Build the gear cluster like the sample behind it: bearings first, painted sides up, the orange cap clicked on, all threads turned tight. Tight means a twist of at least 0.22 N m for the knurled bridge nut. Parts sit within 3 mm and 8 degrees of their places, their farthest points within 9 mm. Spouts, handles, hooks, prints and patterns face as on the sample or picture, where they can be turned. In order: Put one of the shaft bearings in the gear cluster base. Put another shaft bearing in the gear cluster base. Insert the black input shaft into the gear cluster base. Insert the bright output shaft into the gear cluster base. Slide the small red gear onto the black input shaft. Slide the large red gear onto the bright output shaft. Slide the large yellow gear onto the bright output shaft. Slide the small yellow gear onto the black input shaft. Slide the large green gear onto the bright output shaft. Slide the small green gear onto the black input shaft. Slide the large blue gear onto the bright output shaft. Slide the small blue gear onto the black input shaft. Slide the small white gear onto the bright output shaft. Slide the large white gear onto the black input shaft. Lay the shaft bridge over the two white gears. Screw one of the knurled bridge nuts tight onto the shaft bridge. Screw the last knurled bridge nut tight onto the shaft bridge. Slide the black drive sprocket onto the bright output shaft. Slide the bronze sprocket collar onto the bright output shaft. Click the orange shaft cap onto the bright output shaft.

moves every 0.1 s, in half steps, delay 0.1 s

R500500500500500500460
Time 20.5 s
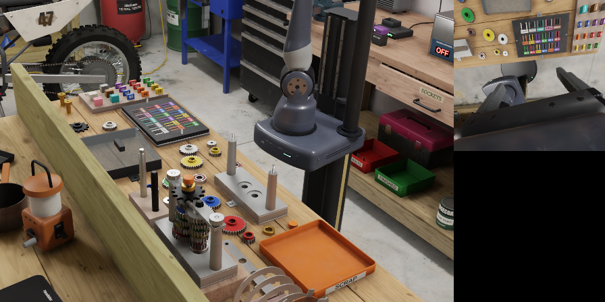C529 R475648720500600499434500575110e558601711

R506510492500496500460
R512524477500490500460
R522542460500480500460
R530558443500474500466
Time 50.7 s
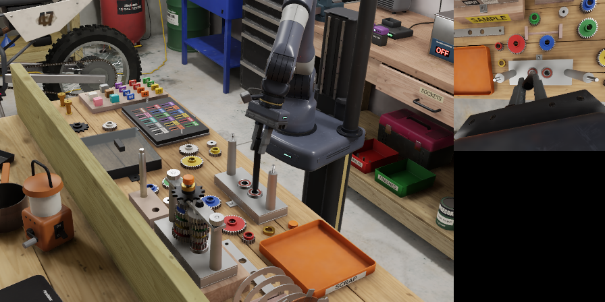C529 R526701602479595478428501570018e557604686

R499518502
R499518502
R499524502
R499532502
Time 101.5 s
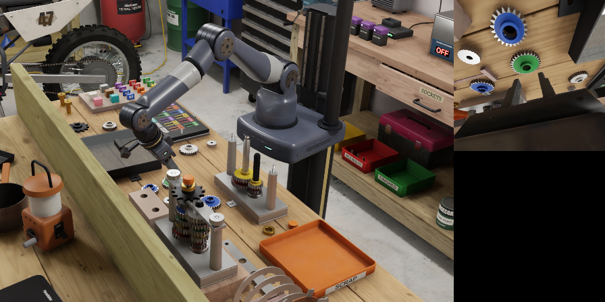C529 R467734625542587527445501584039e494647665

R501530503
R501518503
hold
hold
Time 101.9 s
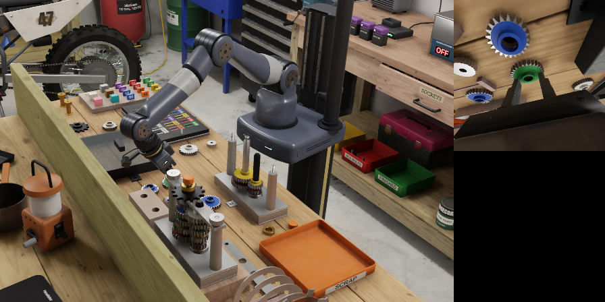C529 R467739625542586527445501584039e493649664

R501498503500500500461
hold
hold
hold
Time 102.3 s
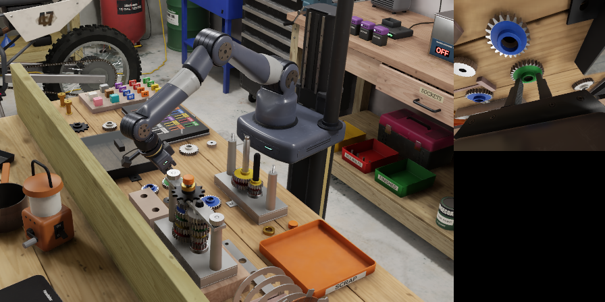C529 R467739625542586527445501584027e493649664

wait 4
R500500500
hold
hold
R502478501
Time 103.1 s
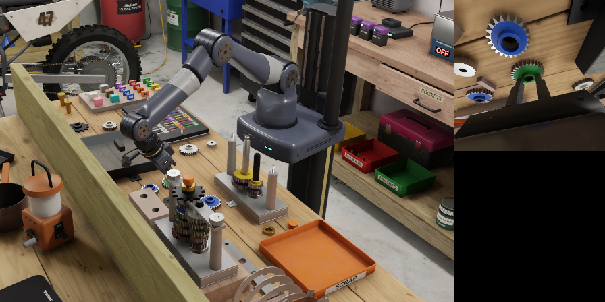C529 R467739625543586527445501584026e493649664

R502454501
R502424501
R502404501
R511394500
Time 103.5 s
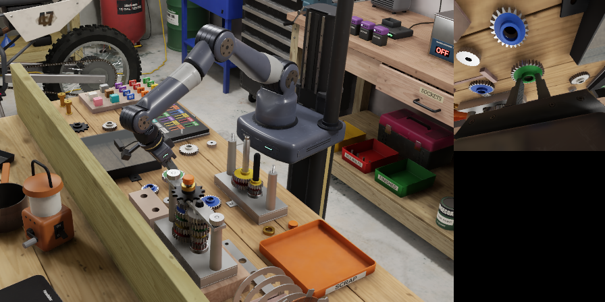C529 R467728625542587527445501584026e496642666

R522396499
R537404495
R550414491
R567422488500502500500
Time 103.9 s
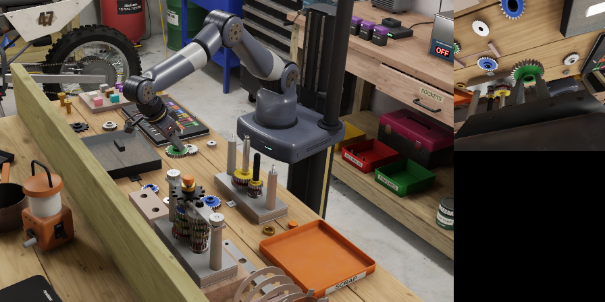C529 R473707624542587527445501584026e503632670

R578434487
R587448486501502498500
R592458484501502498500
R593464482498502499500
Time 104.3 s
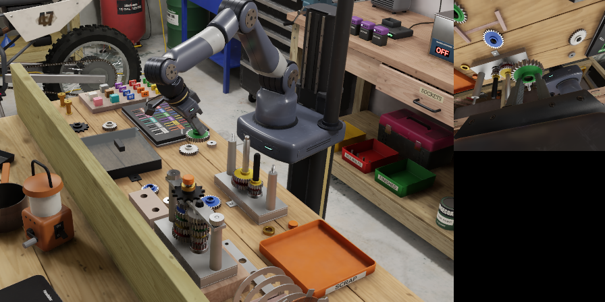C529 R493693620543586527447500585026e514623672

R595464483498502499500
R595464483500504500500
R591468483
R574486487
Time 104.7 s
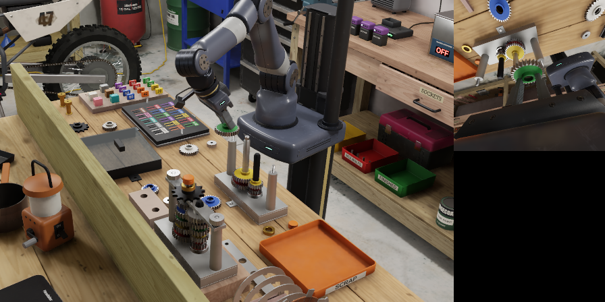C529 R514686615543587526448500586026e525618675

R549506493
R522512499
R505508502
R499502502
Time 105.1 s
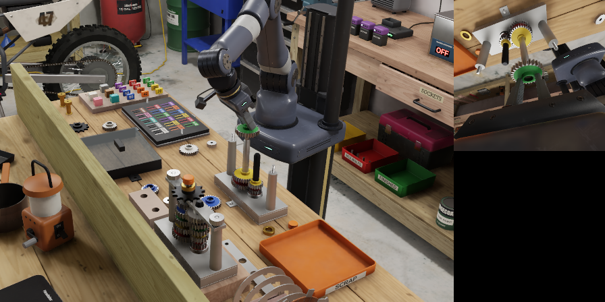C529 R521688614543586526448500586026e528617675

hold
hold
hold
R498510504
R498524504
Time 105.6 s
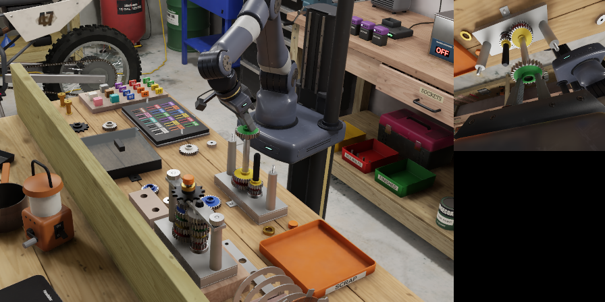C529 R521688614543586526448501586026e527617674

R499536502
R501542503
R501562503
R499576502
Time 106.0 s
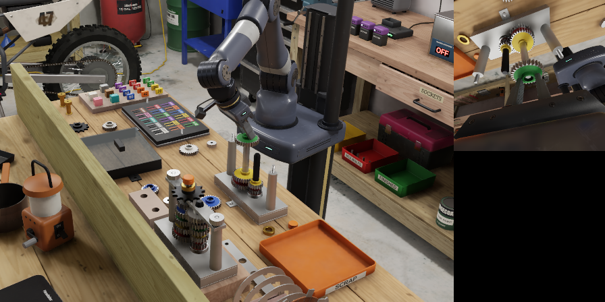C529 R521697614543586526448500586026e526619672

R499582502
R499576502
R501558503
R501536503498500499510
